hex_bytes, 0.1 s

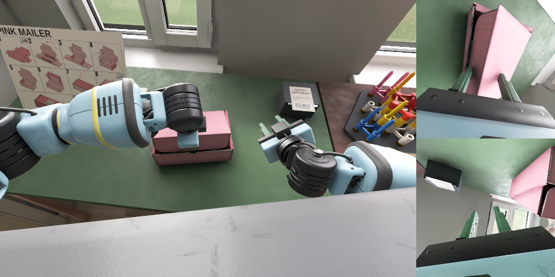R 172 448 330, -9 47 88, -88 37 -29, 36. L -52 486 320, -2 94 33, -7 -33 94, 58. Base. Head -6 58. Camera 605, 0 85 53, 100 0 0

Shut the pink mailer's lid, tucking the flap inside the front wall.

8027FD7FC800800800AC27FE7AB82A7D77F78024B5800800800800800
